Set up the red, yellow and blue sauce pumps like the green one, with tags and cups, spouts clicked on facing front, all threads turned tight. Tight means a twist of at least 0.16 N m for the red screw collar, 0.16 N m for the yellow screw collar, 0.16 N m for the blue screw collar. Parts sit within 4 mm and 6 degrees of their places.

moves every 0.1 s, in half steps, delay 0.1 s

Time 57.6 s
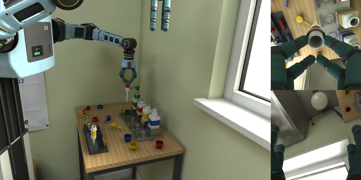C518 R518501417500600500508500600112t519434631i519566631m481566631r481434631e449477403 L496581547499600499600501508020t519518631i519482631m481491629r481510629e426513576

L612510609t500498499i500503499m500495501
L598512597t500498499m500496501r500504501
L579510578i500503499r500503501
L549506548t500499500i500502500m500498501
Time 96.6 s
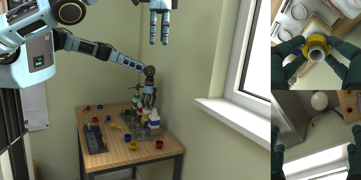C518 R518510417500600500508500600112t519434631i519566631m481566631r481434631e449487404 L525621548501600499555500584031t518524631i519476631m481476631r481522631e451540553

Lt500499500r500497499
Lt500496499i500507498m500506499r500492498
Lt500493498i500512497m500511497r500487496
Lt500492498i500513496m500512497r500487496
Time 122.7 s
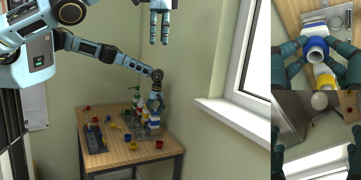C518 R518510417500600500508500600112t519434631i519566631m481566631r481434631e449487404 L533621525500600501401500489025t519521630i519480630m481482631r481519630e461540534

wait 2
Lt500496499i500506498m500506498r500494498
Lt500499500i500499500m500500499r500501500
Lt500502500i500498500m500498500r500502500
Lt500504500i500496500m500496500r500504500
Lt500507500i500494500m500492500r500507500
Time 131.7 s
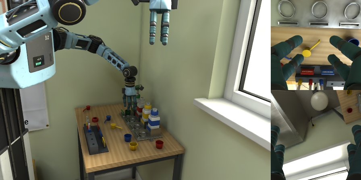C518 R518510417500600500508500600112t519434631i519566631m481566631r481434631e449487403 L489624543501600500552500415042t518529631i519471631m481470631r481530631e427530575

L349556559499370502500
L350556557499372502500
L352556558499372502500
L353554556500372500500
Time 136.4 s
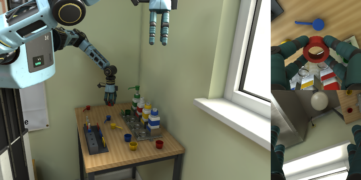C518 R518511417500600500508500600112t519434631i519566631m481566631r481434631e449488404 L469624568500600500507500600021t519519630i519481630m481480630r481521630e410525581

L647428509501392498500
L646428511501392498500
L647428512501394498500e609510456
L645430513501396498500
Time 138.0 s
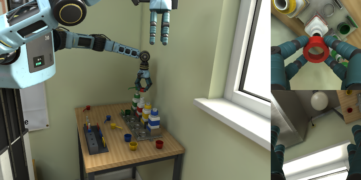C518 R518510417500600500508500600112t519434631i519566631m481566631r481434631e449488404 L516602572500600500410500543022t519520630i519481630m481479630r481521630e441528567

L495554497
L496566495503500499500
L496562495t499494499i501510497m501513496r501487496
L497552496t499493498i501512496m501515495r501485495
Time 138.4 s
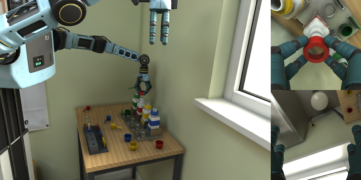C518 R518510417500600500508500600112t519434631i519566631m481566631r481434631e449488404 L516611572500600501410500543022t519520630i519481630m481479630r481521630e443532565

L496536498t500492497i501514495m501517494r501483494
L495520497t500493498i501512497m501515495r501485495
Lt500495499i501508498m501512496r501488496
Lt499496499i501508498m501512496r501488496
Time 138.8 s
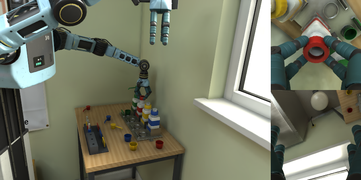C518 R518510417500600500508500600112t519434631i519566631m481566631r481434631e449488404 L516617572500600501410500543022t519519630i519481630m481479630r481521630e444534563

L496498498i501509497m501512496r501488496
Li501509497m501512496r501488496
hold
L496498498
L496500500
L496504500
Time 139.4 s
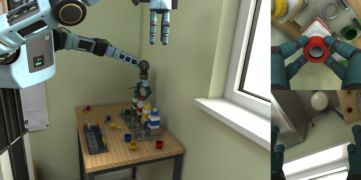C518 R518510417500600500508500600112t519434631i519566631m481566631r481434631e449488404 L516617572500600501410500543022t519520630i519481630m481479630r481521630e444534563

L496508500
L496512498
L497514496
Lt500494498i501509497m501513496r501486496
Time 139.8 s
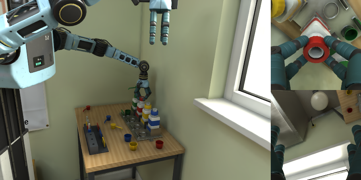C518 R518510417500600500508500600112t519434631i519566631m481566631r481434631e449488404 L516618572500600501410500543022t519520630i519481630m481479630r481521630e444535562

Lt500493498i501511497m501515495r501484495
Lt500492498i501512496m501517494r501482494
L498508499t499492498i501513496m501518494r501481493
Li501514496m501517494r501481493
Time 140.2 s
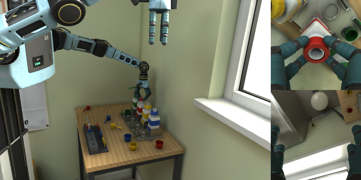C518 R518510417500600500508500600112t519434631i519566631m481566631r481434631e449488404 L516619572500600501410500543021t519519630i519482630m481480630r481521630e445536562

Lt499496499i501508498m501512496r501488496
Li501509497m501513496r501487496
L496500498500520500500t499494498i501511496m501515495r501485495
L498500499500560500500t499492497i501513495m501516494r501482493
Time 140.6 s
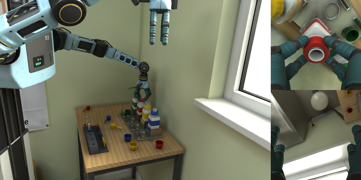C518 R518510417500600500508500600112t519434631i519566631m481566631r481434631e449488404 L516620572500600501410500543022t519519630i519481630m481480630r481521630e445536562

L498500499500600500500t499493498i501511496m501514495r501484495
L496500498500626500500t500492497i501513495m501516494r501483494
L496500498500636500500i501514495m501518494r501482494
L496500498500640500500i501514495m501518493r501482493
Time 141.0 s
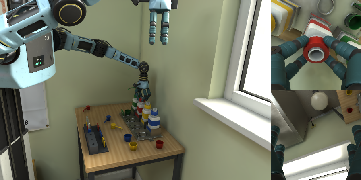C518 R518510417500600500508500600112t519434631i519566631m481566631r481434631e449488404 L516620572501600501444500583021t519519630i519482630m481480630r481521630e444536562

L496500498500640500500i501514495m501517494r501482494
L496500498500640500500i501514495m501517494r501482494
L497500496500640500500i501514495m501517494r501482494
L497500496500640500500i501514495m501517494r501482494
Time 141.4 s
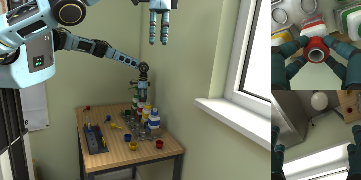C518 R518510417500600500508500600112t519434631i519566631m481566631r481434631e449488404 L516620572501600500518500598021t519519630i519482630m481480630r481521630e444536562

L497500496502638501500i501514495m501517494r501482494
L496500498502638501500i501514495m501517494r501482493
L498500499500640500500i501514495m501517494r501482493
L498500499500640500500t499493498i501514495m501517494r501482493
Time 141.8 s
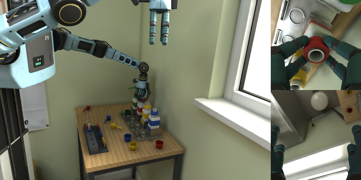C518 R518510417500600500508500600112t519434631i519566631m481566631r481434631e449488404 L516620572501600499582500557021t519518630i519482630m481480630r481521630e444537562

L499500497500640500500i501514495m501517494r501482494
L497500496501638498500i502514495m502517494r502482494e510498494
Re501500498 L497500496501638498500i502514495m502517494r502482494
L497500496501640498500i502514495m502517494r502482494
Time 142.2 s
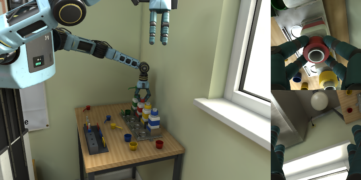C518 R518510417500600500508500600112t519434631i519566631m481566631r481434631e449488404 L516620572500600499598500483021t519519630i519482630m481480630r481521630e445537561

L499500497500640500500i502514495m502517494r502482493
L497500496500640500500i502514495m502517494r502482493
L497500496500638500500i502514495m502517494r502482493
L496500498500638500500i502514495m502517494r502482493
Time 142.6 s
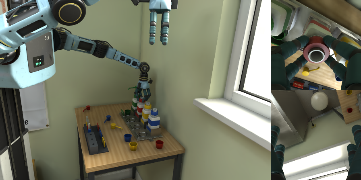C518 R518510417500600500508500600112t519434631i519566631m481566631r481434631e449487404 L516620572499600499557500418021t519519630i519482630m481480630r481521630e446537561

L496500498500638500500i502514495m502517494r502482493
L496500498500638500500i502514495m502517494r502482493
L497500496500638500500i502514495m502517494r502482494
L497500496498638499500i502514495m502517494r502482494
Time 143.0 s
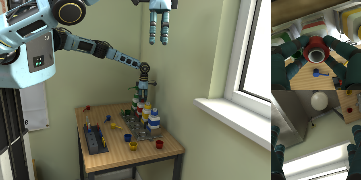C518 R518510417500600500508500600112t519434631i519566631m481566631r481434631e449487404 L516621572498600500483500401021t519519630i519482630m481480630r481521630e446537560

L497500496498638499500i502514495m502517494r502482494
L497500496498640499500i502514495m502517494r502482493
L497500496500620500500i502514495m502517494r502482493
L497498496500578500500i502514495m502517494r502482493
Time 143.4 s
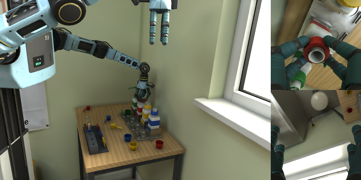C518 R518510417500600500508500600112t519434631i519566631m481566631r481434631e449487404 L516621572499600501419500442021t519519630i519482630m481480630r481521630e445538561

L497498496500538500500i502514495m502517494r502482494
Li502514495m502517494r502482494
Lt499494498i502511496m502514495r502485494
Lt499493497i502513495m502516494r502483493
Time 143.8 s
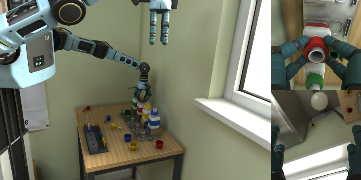C518 R518510417500600500508500600112t519434631i519566631m481566631r481434631e449487404 L516621572499600501407500463021t519519630i519482630m481480630r481521630e445538561

Lt499496499i502508498m502511497r502488497
Lt500498500i501503499m501504499r501495499
Lt500501500i500499500m500499500r500501500
Lt500503500i500497500m500497500r500503500
Lt500505500i500495500m500495500r500505500
Lt500507500i500492500m500493500r500506500
Lt500507501i500493501r500506501
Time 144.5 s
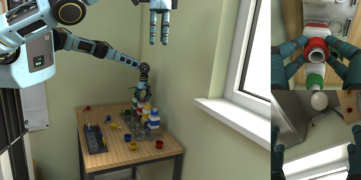C518 R518510417500600500508500600112t519434631i519566631m481566631r481434631e449487404 L516621571499600501407499463031t519524630i519477630m481475630r481526631e445538561

Lt500504501m500497501r500502501
L496498498500496500500
L496498498500460500500
L496498498501418498500
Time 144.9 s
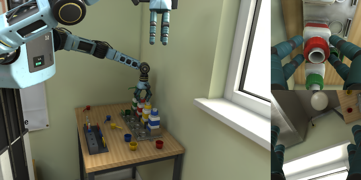C518 R518510417500600500508500600112t519434631i519566631m481566631r481434631e449487404 L516621572499600501409499459040t519528631i519472631m481472631r481528631e445538561

L496498498501382498500
L496496498501366498500
L496496498500362500500
L496496498500362500500
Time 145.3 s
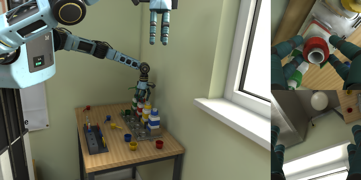C518 R518510417500600500508500600112t519434631i519566631m481566631r481434631e449487404 L516621572499600500456500410040t519528631i519472631m481472631r481528631e445538561

L496498498500362500500
L497498496501360498500
L497498496501360498500e504496497
L495496497501360498500
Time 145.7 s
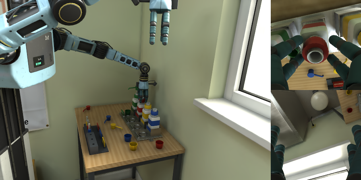C518 R518510417500600500508500600112t519434631i519566631m481566631r481434631e449487404 L516621571499600499533500405040t519528631i519472631m481472631r481528631e445538561

L496496498500360500500
L495498497500360500500
L496498498500360500500
L496498498500362500500
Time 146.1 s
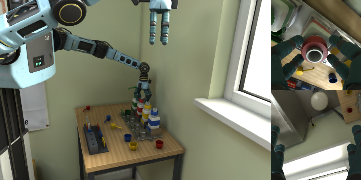C518 R518510417500600500508500600112t519434631i519566631m481566631r481434631e449488404 L516621572500600499590500457040t519528631i519472631m481472631r481528631e445537561

L496496498500362500500
L495498497500362500500
L495498497500360500500
L497498496500360500500
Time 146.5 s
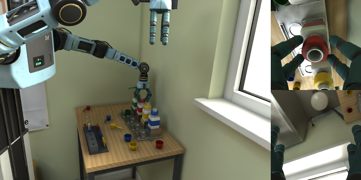C518 R518510417500600500508500600112t519434631i519566631m481566631r481434631e449488404 L516621572501600499594500533040t519528631i519472631m481472631r481528631e445537562

L497496496500360500500
L497496496500366500500
L496498498500400500500
L496498498
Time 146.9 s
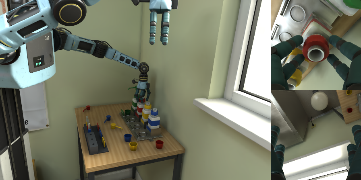C518 R518510417500600500508500600112t519434631i519566631m481566631r481434631e449488404 L516621572501600500547500588040t519528631i519472631m481472631r481528631e444537562

L496498498500478500500
Lt500495500i500505500m500505500r500494500
Lm500506500
Lt500495500i500505500r500494500
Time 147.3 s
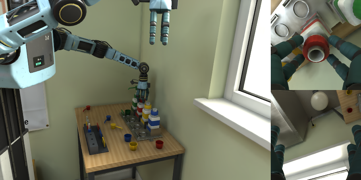C518 R518510417500600500508500600112t519434631i519566631m481566631r481434631e449488404 L516621572501600500538500592034t519525631i519475631m481475631r481525631e444537562

Li500502500m500502500r500498500
Lt500495499i500506498m500506498r500493498
Lt500492498i500512497m500511497r500488497
L496498498500504500500t500494498i500509497m500509497r500491497
L496498498500540500500t500495498i500510497m500508497r500491497
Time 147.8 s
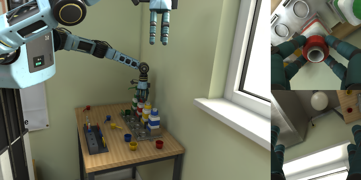C518 R518510417500600500508500600112t519434631i519566631m481566631r481434631e449488404 L516621572501600500539500592026t519521631i519479631m481480630r481519631e444537562

L496496498500582500500t499494498i500512497m500510497r500490497
L497496496501618498500t499493498i500513496m500510497r500489496
L497496496501632498500i500513496m500511497r500488496
L496498498501638498500t500491497i500515495m500513496r500486495e510498494
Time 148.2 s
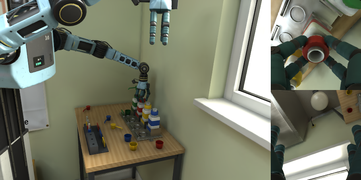C518 R518510417500600500508500600112t519434631i519566631m481566631r481434631e449488404 L516621572501600499575500567025t519520630i519479630m481481630r481519630e444537562

L496498498500638500500t500490497i500517494m500514495r500484494
L496498498500640500500t500489496m500515494r500483493
L497496496500640500500
L497496496501640498500
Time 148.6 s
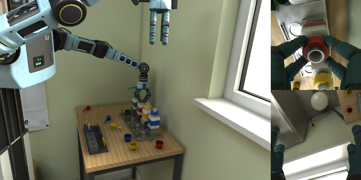C518 R518510417500600500508500600112t519434631i519566631m481566631r481434631e449488404 L516621572500600499600500495024t519520630i519480630m481482630r481518630e445537561

L496496498501640498500
L496498498501638498500
L496498498500640500500
L497498496500640500500
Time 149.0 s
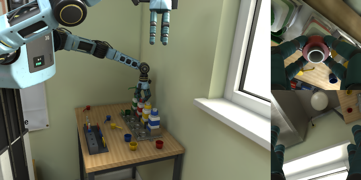C518 R518510417500600500508500600112t519434631i519566631m481566631r481434631e449488404 L516621572499600499567500426024t519519630i519480630m481482630r481518630e445537561

L497498496500640500500
L497498496500638500500
L497498496500638500500
L496498498498640499500
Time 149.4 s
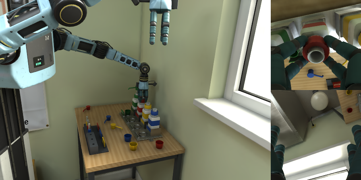C518 R518510417500600500508500600112t519434631i519566631m481566631r481434631e449488404 L516621572499600500495500400024t519519630i519480630m481482630r481518630e446538560

L496498498498640499500
L496496498498640499500
L497496496500634500500
L497496496500600500500
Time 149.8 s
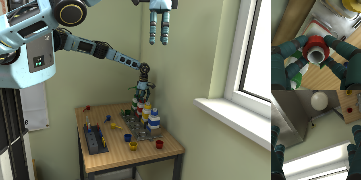C518 R518510417500600500508500600112t519434631i519566631m481566631r481434631e449488404 L516622572499600501425500434024t519519630i519480630m481482630r481518630e445538561

hold
L496496498500522500500
Lt499495499i500512496m500509497r500490497
hold
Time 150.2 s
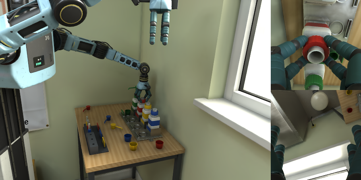C518 R518510417500600500508500600112t519434631i519566631m481566631r481434631e449488404 L516622572499600501407500462024t519519630i519480630m481482630r481518630e445538561

hold
Lt500496499i500507498m500505498r500494498
Lt500499500i500501500m500501500r500499500
Lt500501500i500498500m500498500r500502500
Lt500504500i500496500m500496500r500503500
Lt500506500i500494500m500493500r500507500
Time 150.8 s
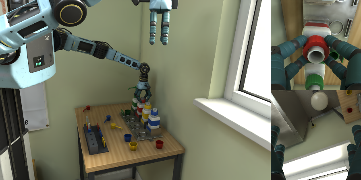C518 R518510417500600500508500600112t519434631i519566631m481566631r481434631e449488404 L516621572499600501407500463028t519521631i519478631m481480630r481520631e445538561

Lt500508500i500493500m500491501r500509500
Lt500505500i500496500m500494501
Lr500504500
L496498495500480500500r500501500
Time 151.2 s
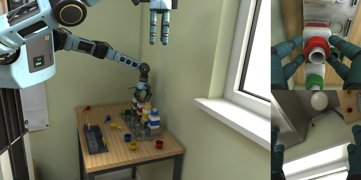C518 R518510417500600500508500600112t519434631i519566631m481566631r481434631e449488404 L516621572499600501407500463041t519529631i519472631m481472631r481528631e445538561

L496498495500440500500
L497498496500398500500
L496498498501374498500
L496498498501364498500
